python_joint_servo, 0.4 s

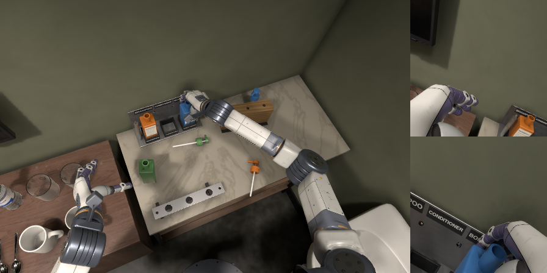R joints 56 28 -57 74 36 -51 45, 738 -142 118, 18 21 -96, 98 2 19, 65, tips 15 7 125, 21 88 125, 4 86 125, -13 86 122, -28 88 109. L joints 30 43 -17 139 34 -88 101, 512 174 316, 43 -66 -62, -82 -58 5, 96, tips 15 12 123, 21 -106 124, 4 -106 125, -13 -107 122, -28 -104 102. Torso joints 724. Camera 219 86 1055, 37 -24 -90, -39 -92 8
right.servo_j([0.982, 0.494, -0.991, 1.298, 0.624, -0.882, 0.778])
right.gripper.move(0.065)
right.move_thumb(0.015, 0.007, 0.125)
right.move_index(0.021, 0.088, 0.125)
right.move_middle(0.004, 0.086, 0.125)
right.move_ring(-0.013, 0.086, 0.122)
right.move_little(-0.028, 0.088, 0.109)
left.servo_j([0.529, 0.745, -0.289, 2.424, 0.602, -1.544, 1.770])
left.gripper.move(0.096)
left.move_thumb(0.015, 0.012, 0.123)
left.move_index(0.021, -0.106, 0.124)
left.move_middle(0.004, -0.106, 0.125)
left.move_ring(-0.013, -0.107, 0.122)
left.move_little(-0.028, -0.104, 0.102)
torso.move(0.724)

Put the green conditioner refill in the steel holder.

right.servo_j([1.002, 0.516, -0.978, 1.336, 0.649, -0.924, 0.769])
right.gripper.move(0.062)
right.move_thumb(0.015, 0.008, 0.124)
right.move_index(0.021, 0.086, 0.125)
right.move_middle(0.004, 0.085, 0.125)
left.servo_j([0.473, 0.788, -0.269, 2.392, 0.665, -1.377, 1.627])
left.gripper.move(0.074)
left.move_thumb(0.015, -0.004, 0.124)
left.move_index(0.021, -0.089, 0.125)
left.move_middle(0.004, -0.090, 0.125)
left.move_ring(-0.013, -0.090, 0.122)
left.move_little(-0.028, -0.095, 0.107)
